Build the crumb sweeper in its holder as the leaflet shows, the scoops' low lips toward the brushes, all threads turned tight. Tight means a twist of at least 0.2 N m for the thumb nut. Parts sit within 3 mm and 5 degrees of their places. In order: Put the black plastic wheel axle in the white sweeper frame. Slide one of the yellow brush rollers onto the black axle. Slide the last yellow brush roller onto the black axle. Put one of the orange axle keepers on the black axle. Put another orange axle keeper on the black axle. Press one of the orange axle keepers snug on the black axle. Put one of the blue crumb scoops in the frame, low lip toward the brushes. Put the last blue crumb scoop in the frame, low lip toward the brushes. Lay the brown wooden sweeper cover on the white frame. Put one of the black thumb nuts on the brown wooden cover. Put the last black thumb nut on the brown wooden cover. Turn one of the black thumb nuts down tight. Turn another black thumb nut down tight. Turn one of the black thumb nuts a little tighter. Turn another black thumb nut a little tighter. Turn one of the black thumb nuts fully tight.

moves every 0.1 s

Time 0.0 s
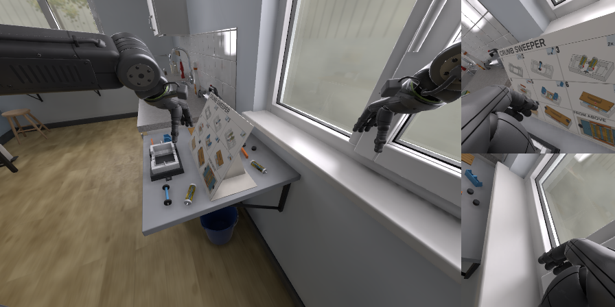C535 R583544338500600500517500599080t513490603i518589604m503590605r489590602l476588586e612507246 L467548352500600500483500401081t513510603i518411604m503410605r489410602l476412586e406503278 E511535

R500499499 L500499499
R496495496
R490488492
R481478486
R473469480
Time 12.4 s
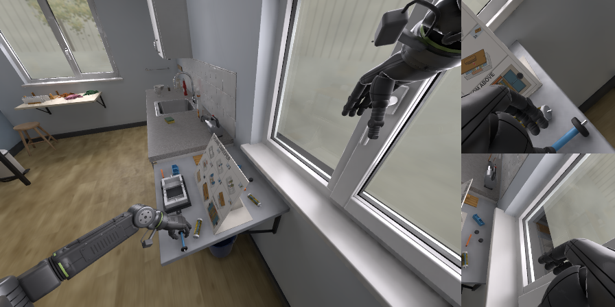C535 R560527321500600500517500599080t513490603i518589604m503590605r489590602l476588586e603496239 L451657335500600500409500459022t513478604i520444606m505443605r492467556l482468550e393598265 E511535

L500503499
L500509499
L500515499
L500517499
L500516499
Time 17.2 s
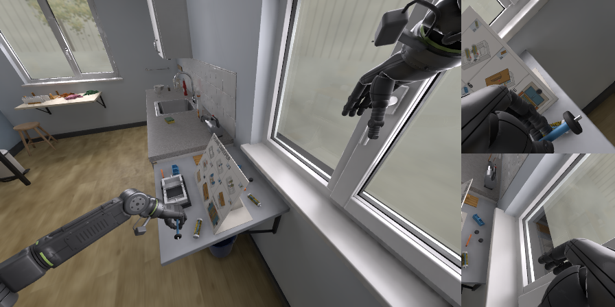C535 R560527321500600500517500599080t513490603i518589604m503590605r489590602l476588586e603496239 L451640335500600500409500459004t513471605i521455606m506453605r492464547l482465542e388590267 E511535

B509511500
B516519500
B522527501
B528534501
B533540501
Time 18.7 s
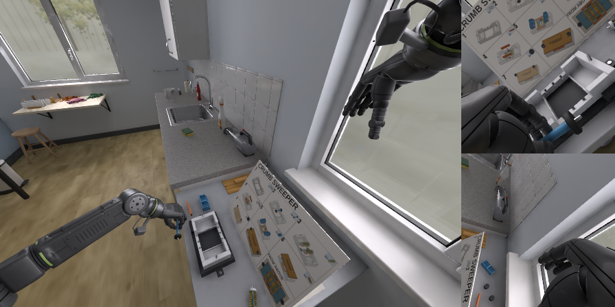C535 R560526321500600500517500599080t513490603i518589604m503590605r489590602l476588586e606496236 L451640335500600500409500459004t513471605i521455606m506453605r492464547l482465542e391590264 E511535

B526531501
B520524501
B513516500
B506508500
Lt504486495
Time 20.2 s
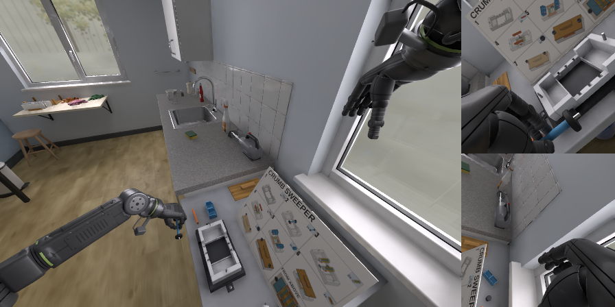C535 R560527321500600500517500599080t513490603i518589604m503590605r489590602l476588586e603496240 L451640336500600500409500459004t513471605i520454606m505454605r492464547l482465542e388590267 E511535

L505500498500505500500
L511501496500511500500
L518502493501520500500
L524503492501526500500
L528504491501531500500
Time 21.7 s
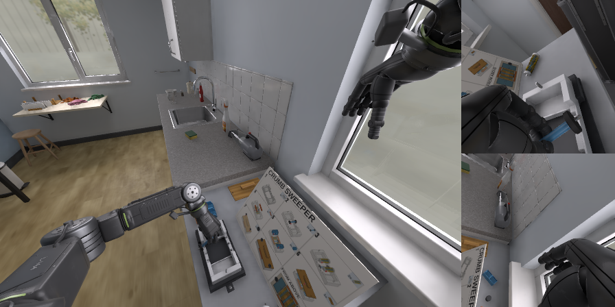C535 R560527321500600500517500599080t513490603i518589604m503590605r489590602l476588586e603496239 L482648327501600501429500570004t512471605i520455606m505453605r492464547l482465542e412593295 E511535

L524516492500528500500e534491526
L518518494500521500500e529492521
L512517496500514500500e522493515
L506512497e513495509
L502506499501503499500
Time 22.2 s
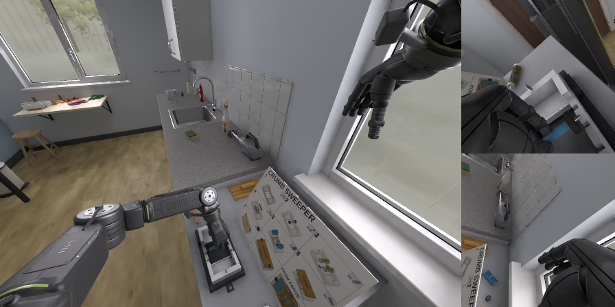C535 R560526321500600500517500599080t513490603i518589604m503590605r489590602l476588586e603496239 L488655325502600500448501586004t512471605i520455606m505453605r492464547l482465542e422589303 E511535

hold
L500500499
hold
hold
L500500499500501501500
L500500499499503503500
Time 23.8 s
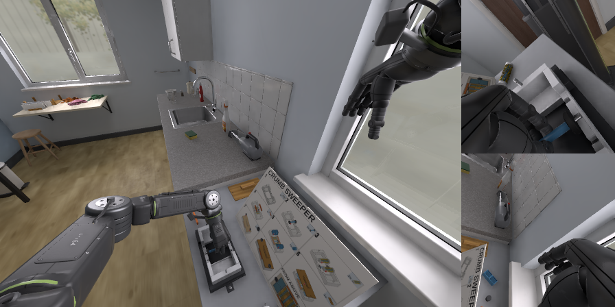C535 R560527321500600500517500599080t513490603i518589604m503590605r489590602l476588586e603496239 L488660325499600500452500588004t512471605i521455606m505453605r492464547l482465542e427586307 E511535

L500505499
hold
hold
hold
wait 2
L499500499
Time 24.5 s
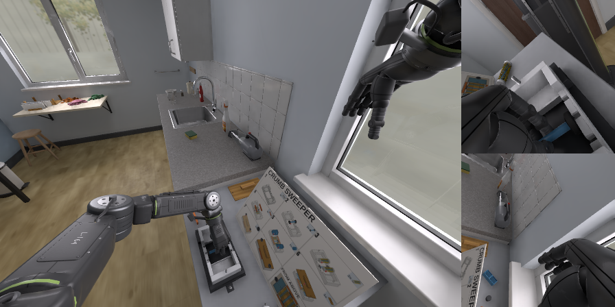C535 R560527321500600500517500599080t513490603i518589604m503590605r489590602l476588586e603496239 L489661325499600500452500588004t512471605i521455606m505453605r492464547l482465542e427586308 E511535

hold
hold
E495509
E481532
E464563
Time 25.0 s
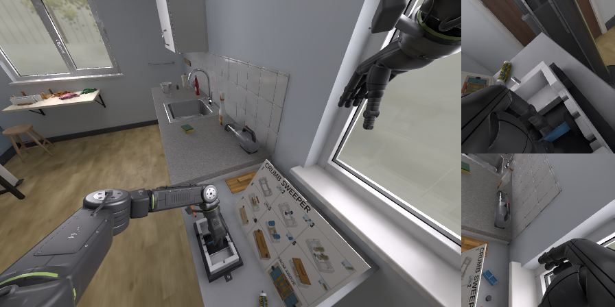C539 R556525324500600500513500599080t513490603i518589604m503590605r489590602l476588586e603494244 L485660326499600500449500586004t512471605i521455606m505453605r492464547l482465542e424584305 E509539

E449588
Lt503486495 E446594
E455577
hold
hold
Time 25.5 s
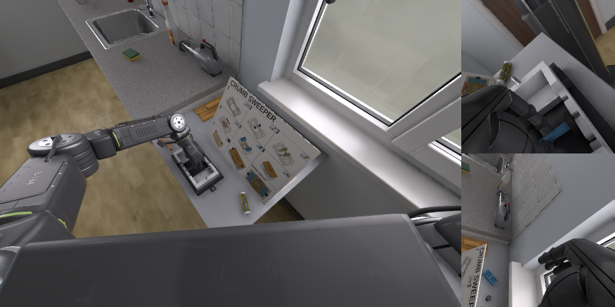C561 R533518340500600500490500600080t513490603i518589604m503590605r489590602l476588586e597487272 L463653325499600500431500572004t513471605i521455606m505453605r492464547l482465542e409577292 E495561

hold
hold
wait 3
Lt502492497i498505498m500503498
Lt500499500i500501500m500501500
Lt500501500i500499500m500499500e502496504
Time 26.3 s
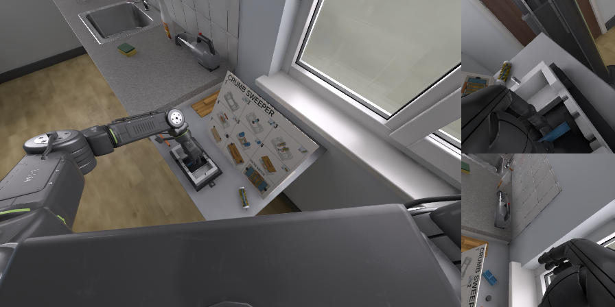C562 R533518340500600500489500599080t513490603i518589604m503590605r489590602l476588586e596487273 L463653325499600499430500571006t513472605i521454607m506453605r492464547l482465542e408577291 E495562

Lt500501500i500498500m500498500
Lt500502500i500496500m500498500
Lt500502500i500496500m500497500
Lt500507500i501488499m500493500r500500501l500501502
Lt500511500i500483499m500489500r500503503l500502505
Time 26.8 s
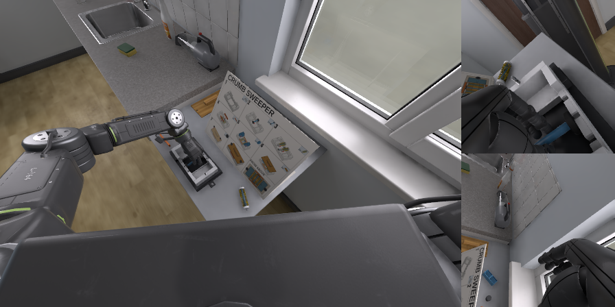C562 R533518340500600500489500599080t513490603i518589604m503590605r489590602l476588586e597487273 L463653325499600499430500571016t512477605i521450607m506447605r492464548l482465543e409576292 E495562

Lt500508500i499486499r500502505l500501503
Lt500503500i499492499r500501503l501502503
Lr500500502l501501503
Lr500500502
hold
Li500501500r500500502l500500501
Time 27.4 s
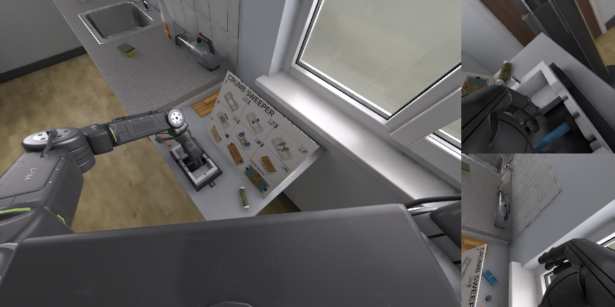C562 R533518340500600500489500599080t513490603i518589604m503590605r489590602l476588586e597487273 L463653325499600499430500571030t512482605i520439605m506440605r492466553l482468549e409576292 E495562

Lr500500502l500500501
hold
L500498499e501496503
L500494499r500500501
L500490499
L500486498
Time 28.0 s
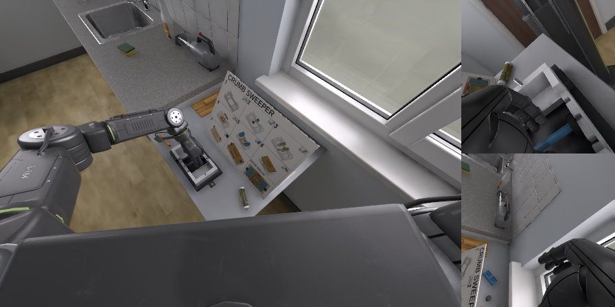C562 R533518340500600500489500599080t513490603i518589604m503590605r489590602l476588586e596487273 L463651325499600500430500571030t512482605i520440605m506440605r492466555l482468550e408574293 E495562

L502481497500499500500e496486504
L506473494500497500500e492479503
L514468488499492500500e489478501
L525468480499486500500e487486496
L534473473499480499500
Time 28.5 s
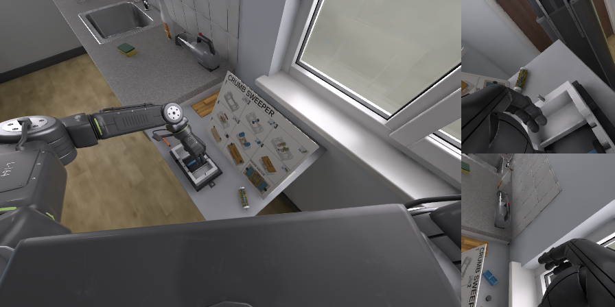C562 R533518340500600500489500599080t513490603i518589604m503590605r489590602l476588586e597487273 L468640321498600499423499564030t512482605i520440605m506440605r492466555l482468550e404567292 E495562

L539481469500477499500
L541488467500475499500
L543494467500475499500
L543497467500475499500
L543500467500475499500
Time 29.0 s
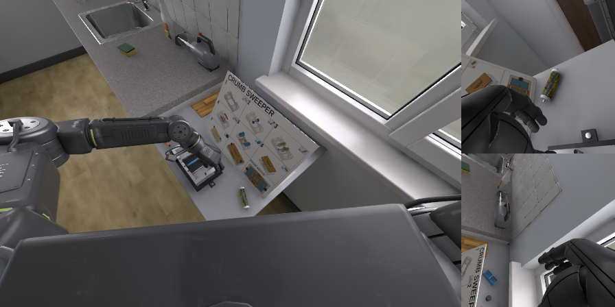C562 R533518340500600500489500599080t513490603i518589604m503590605r489590602l476588586e596487273 L485636309498600500406499534030t512482605i520440605m506440605r492466555l482468550e401567291 E495562

L543503466500475499500
L544506465500475499500
L544508465500476498500
L544511466501476498500
L542514468501476498500
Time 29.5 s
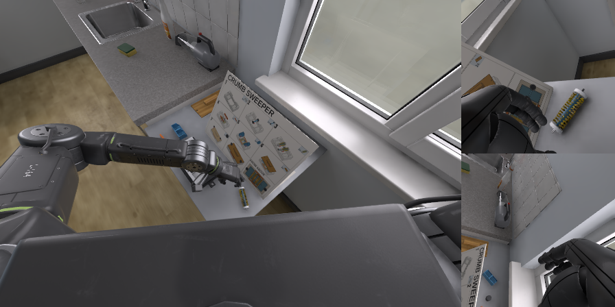C562 R533518340500600500489500599080t513490603i518589604m503590605r489590602l476588586e596487273 L503640296499600499400499500030t512482605i520440605m506440605r492466555l482468550e408574293 E495562

L539516471501477498500
L533518476501480499500
L523520482501486499500
L514518488501491500500
L507512494
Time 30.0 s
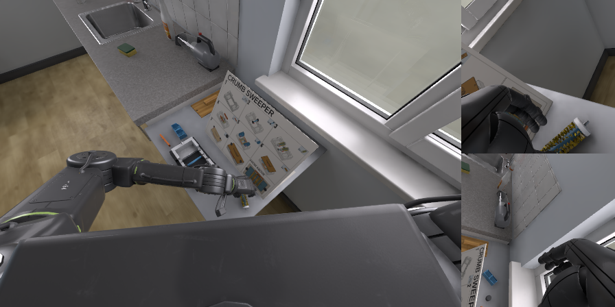C562 R533518340500600500489500599080t513490603i518589604m503590605r489590602l476588586e596487274 L514647288500600499403500478030t512482605i520440605m506440605r492466555l482468550e417592287 E495562

hold
hold
hold
hold
L499507499t500502500i500497500m500497500
L499513499501500499500
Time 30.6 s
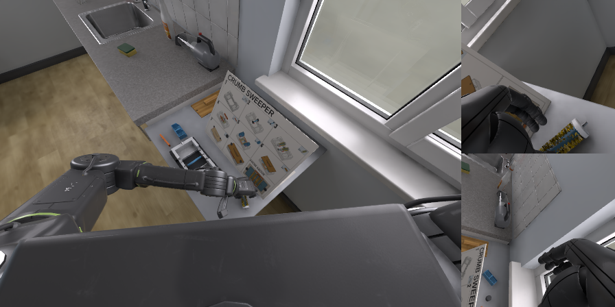C562 R533518340500600500489500599080t513490603i518589604m503590605r489590602l476588586e596487274 L514649288500600500403500477032t512483605i520439605m506438605r492466555l482468550e418593286 E495562

L499518499
L499518499e501505496
L499515499e502503498
L499510499
L499505499500499500500
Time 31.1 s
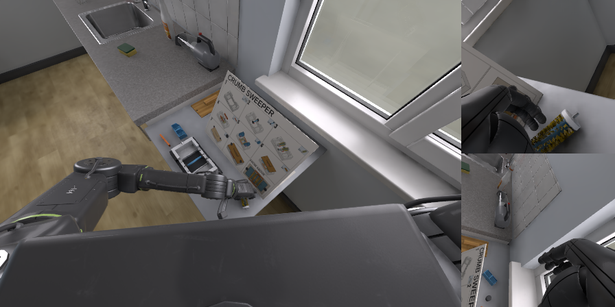C562 R533518340500600500489500599080t513490603i518589604m503590605r489590602l476588586e596487274 L514655288501600500403501477035t512484605i520437605m506437605r492466555l482468550e418595284 E495562

hold
hold
L500500499
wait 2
Lt500493500i500505500m500506500
hold
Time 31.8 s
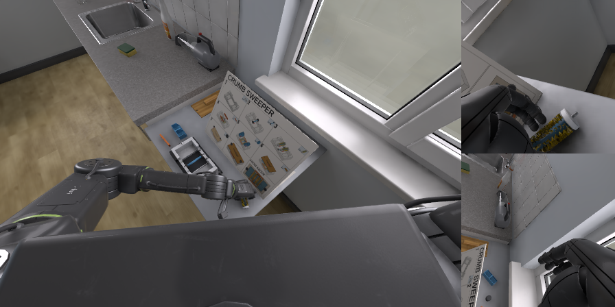C562 R533518340500600500489500599080t513490603i518589604m503590605r489590602l476588586e596487274 L514656288501600500403501476030t512481605i520439605m506439606r492466555l482468550e418596284 E495562

Li500505500
Lt500494500i500506500m500506500
Lt500495500i500506500m500506500
Lt500497500i500506500m500503500
Lt501495498i500502499
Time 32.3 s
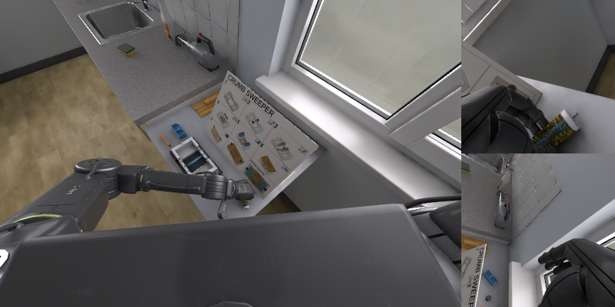C562 R533518340500600500489500599080t513490603i518589604m503590605r489590602l476588586e596487274 L514655288501600500403501476020t512477606i520445606m506445606r492466555l482468550e418596284 E495562

Lt501490497i499503499m499503498r500500499l500499499
Lt502485495i499504498m499506497r500500497l501500498
Li499506498
L499498499t501487496l501500498
L499494499i499507498r500500498l500500498
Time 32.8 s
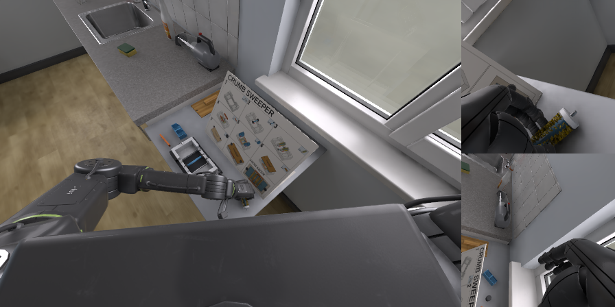C562 R533518340500600500489500599080t513490603i518589604m503590605r489590602l476588586e596487274 L514655288501600500403501476018t513475604i520444605m505445605r492467553l483467547e418596284 E495562

L495487503500503500500r500500498
L488481508500507501500r500500498l500500498
L479476516500513502500
L470473523500518502500r500500498l500499498
L463473528500521503500
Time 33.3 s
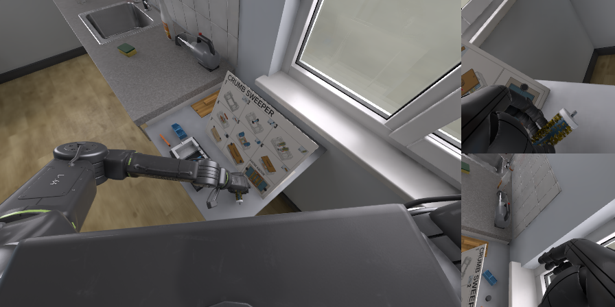C562 R533518340500600500489500599080t513490603i518589604m503590605r489590602l476588586e596487274 L507647294499600501400499491018t513475604i520444605m505445605r492467550l482467545e413586290 E495562

L459473531500523503500
L458475532500523503500r499499498l500499499
L458477533500523503500
L459479533500523503500
L459480533500524503500
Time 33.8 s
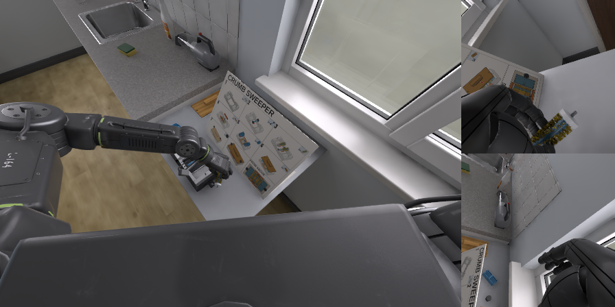C562 R533518340500600500489500599080t513490603i518589604m503590605r489590602l476588586e596487273 L490638306495600502403494524018t513475604i520444605m505445605r491466548l482466543e406562296 E495562

L459483532500524502500
L459485531500525502500t500488497m500507498r500499499l500499499
L458489531500525502500
L458492531501525502500
L458499531501524503500
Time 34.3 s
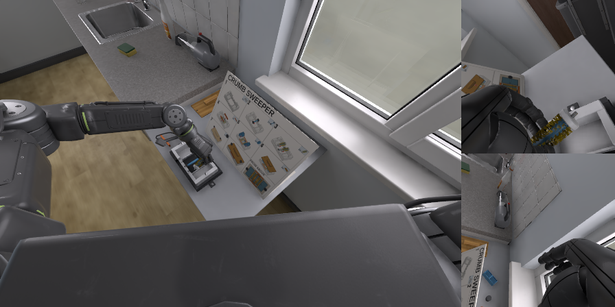C562 R533518340500600500489500599080t513490603i518589604m503590605r489590602l476588586e597487273 L473633319494600505417492555018t512476605i520445605m505445606r491465547l482465542e402559294 E495562

L459506531502524503500
L462516528502522503500e511506507
L468527523502518502500e513511507
L477532516501513502500
L486531509501508501500
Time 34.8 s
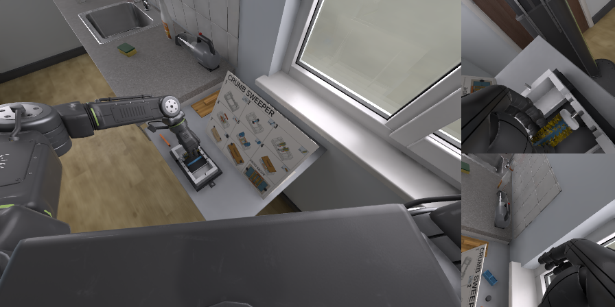C562 R533518340500600500489500599080t513490603i518589604m503590605r489590602l476588586e597487273 L459642330493599509434489575018t512476605i520445605m505445606r491465547l482465542e405562295 E495562

L493524504
hold
L499506499
hold
hold
hold
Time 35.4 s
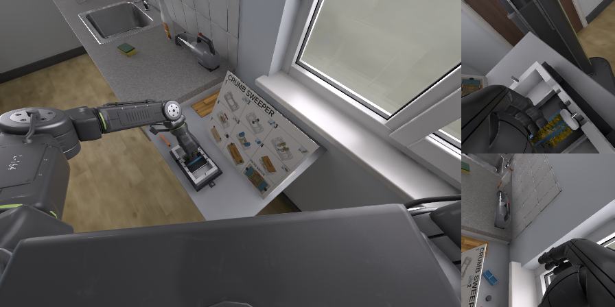C562 R533518340500600500489500599080t513490603i518589604m503590605r489590602l476588586e597487273 L458647330493599509436488576018t512476605i520445605m505445606r491465547l482465542e407565296 E495562

hold
L500500499501500500500
L500500499503500499500
L500502499
L500504498
L500506499
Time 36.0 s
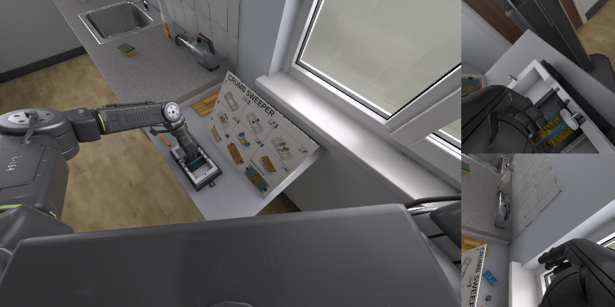C562 R533518340500600500489500599080t513490603i518589604m503590605r489590602l476588586e597487273 L458647330494599512436487576018t512476605i520445605m505445606r491465547l482465542e407565295 E495562

L500506499
L500506499
L500506499
L500507499
L500506499
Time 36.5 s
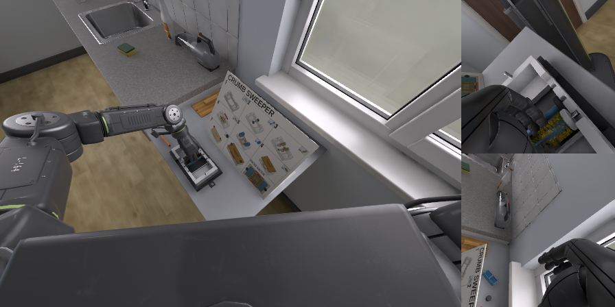C562 R533518340500600500489500599080t513490603i518589604m503590605r489590602l476588586e597487273 L458650330494599512436487576018t512476605i520445605m505445606r491465547l482465542e407567295 E495562

L500506499
L500506499
hold
L500499499
hold
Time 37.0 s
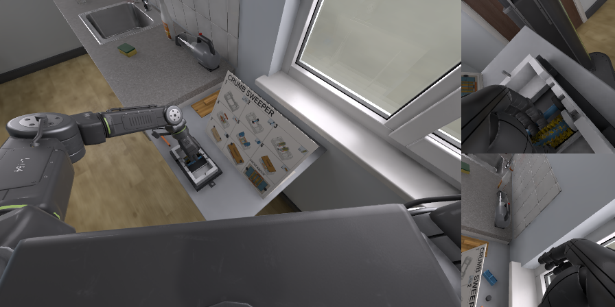C562 R533518340500600500489500599080t513490603i518589604m503590605r489590602l476588586e596487274 L458651331494599512436487576018t512476605i520446605m505446605r491465547l482465542e408568296 E495562

hold
Lt501486496i500505499m500505498r500499500
hold
hold
hold
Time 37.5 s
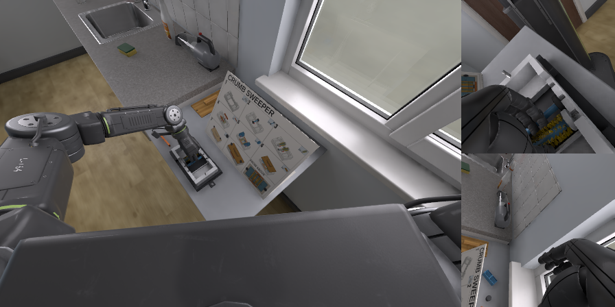C562 R533518340500600500489500599080t513490603i518589604m503590605r489590602l476588586e596487273 L458651330494599512436487576018t512476605i520445605m505445605r492464547l482465542e408568295 E495562

Rr500497501
Ri501500500m501500500r500480500l501490505
Ri502500500r501451484l504464503
Rm502500500r502448462l506446484
Rr502465456l505456462
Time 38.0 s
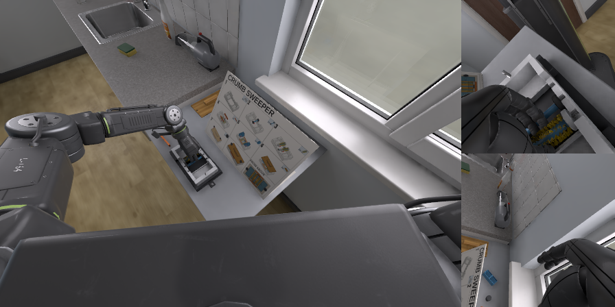C562 R533518340500600500489500599080t513490603i520589604m505590605r491537579l481542583e597487273 L458651330494599512436487576018t512476605i520445605m505445605r492464547l482465542e408568295 E495562

Rr501489470l502479462
hold
Rl500501493
Rr500500498 Lt501491498i499504499m500504498
Lt500498500i500501500m500501500
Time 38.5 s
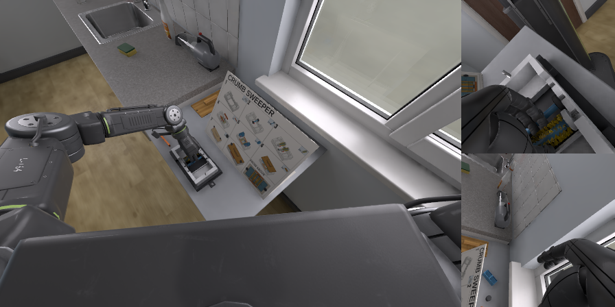C562 R533518340500600500489500599080t513489603i520589604m505590605r491533558l482533551e597487273 L458651330494599512436487576019t512476605i520445605m506445605r492464547l482465542e408568295 E495562

Rl500500499 Lt500501500i500499500m500499500
Rr500500498 Lt500501500i500498500m500498500
Lt500502500i500498500m500497500
Li500497500m500497500
Li500498500
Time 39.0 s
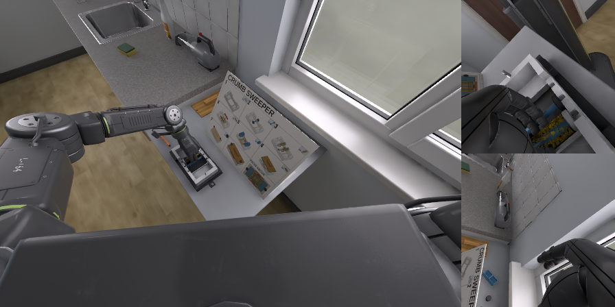C562 R533518340500600500489500599080t513489603i520589604m505590605r491533556l482532550e597487273 L458651330494599512436487576023t512479605i520443605m506443605r492464547l482465542e408568295 E495562

Li500498500m500497501
Lm500497501
Li500498500m500497501
L500498498m500497501
L500494498
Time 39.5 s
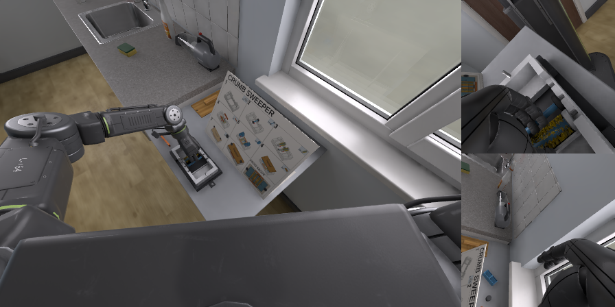C562 R533518340500600500489500599080t513489603i520589604m505590605r491533556l482532550e597487273 L458651330494599512436487576025t512479605i520441605m505442605r492464547l482465542e408568295 E495562

L500490498m500497501
L500485499i501500500
L500480500500499499500i500502500m500501499r500500503l500501503
L500472503499493499500m500502499r500501503
L501465505499485499500t501500499r500502506l501502505
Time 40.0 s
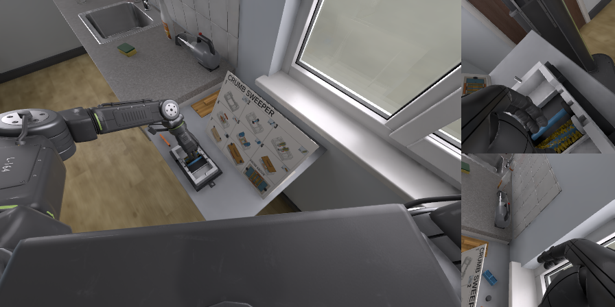C562 R533518340500600500489500599080t513489603i520589604m505590605r491533556l482532550e597487273 L458643331494599511433487573025t512479605i520442605m505441605r492465550l482466545e405565294 E495562

L501456508498477499500r500501503l500501502e485478495
L501451509498471499500m500501500r500500503l501502503e482475492
L501448511498468498500r500500502l500501502e482474491
L502449511498467498500e483475490
L502450511498467498500r500500502l500500501
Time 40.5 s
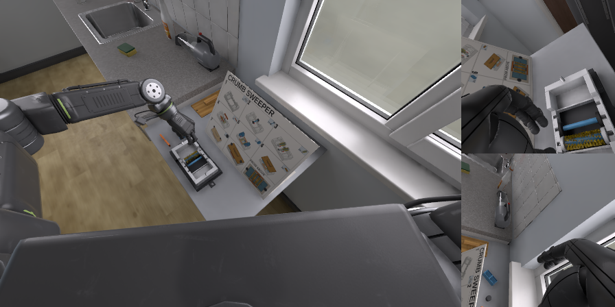C562 R533518340500600500489500599080t513489603i520589604m505590605r491533556l482532550e597487273 L459623335492599506409490540024t513479604i520443605m505442605r492466554l482468549e398555291 E495562

L501450511499467498500l500500501
L501450511499466497500r500500501
L501451512499466497500
L502452511499466497500e489475488
L502453511499467497500e491473489
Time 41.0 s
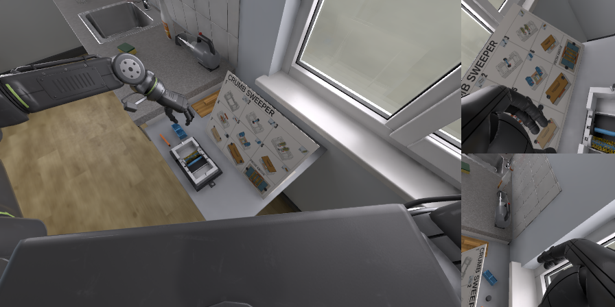C562 R533518340500600500489500599080t513489603i520589604m505590605r491533556l482532550e597487273 L459603340493600501400493493024t513479604i520443605m505442605r492466555l482468550e392545286 E495562

L502454511500467497500
L502455511500466497500
L501456511501466497500
L501457511501466497500
L501458511501467497500
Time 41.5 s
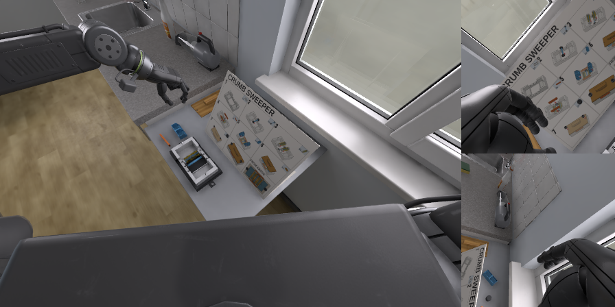C562 R533518340500600500489500599080t513489603i520589604m505590605r491533556l482532550e596487273 L459585345497600500415497447024t513479604i520443605m505442605r492466555l482468550e389534281 E495562

L502462511501467498500e503473496
L502468509501470498500e505475498
L502476508501474498500e505479499
L501487505501480498500
L501495504501486499500
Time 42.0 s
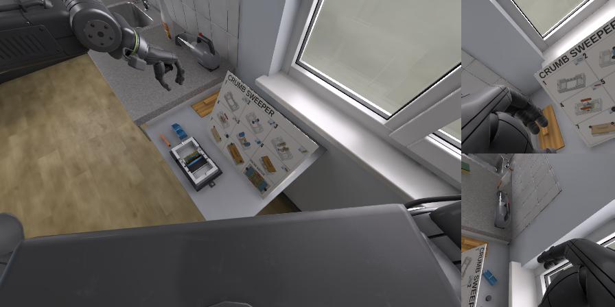C562 R533518340500600500489500599080t513489603i520589604m505590605r491533556l482532550e596487273 L460575349500600500441500420024t513479604i520443605m505442605r492466555l482468550e391525280 E495562

hold
L500500500
hold
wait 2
R497500497499500503500
R491501495497502510500
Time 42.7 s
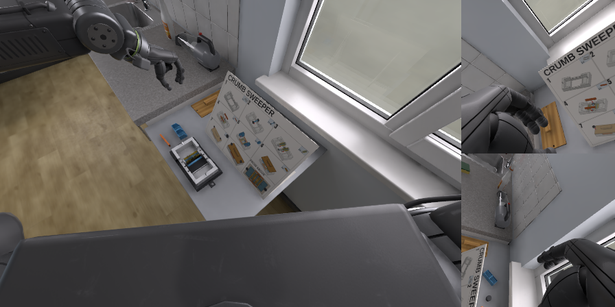C562 R532518340499600500489500599080t513489603i520589604m505590605r491533556l482532550e597487273 L460575350500600500444500417024t513479604i520443605m505442605r492466555l482468550e391525280 E495562

R483501491493503519500
R474500487489506530500
R466496483483509540500e512511503
R460487479477512551500e515514502
R456474477469516560500
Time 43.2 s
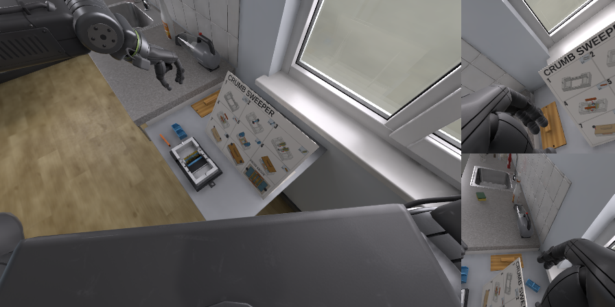C562 R520517335458589484495515599080t513489603i520589604m505590605r491533556l482532550e600491274 L460575350500600500444500417024t513479604i520443605m505442605r492466555l482468550e391525280 E495562

R459459478461520568500
R468443483450524574500
R483429492439526579500
R504420505428526582500
R527420520419525585500
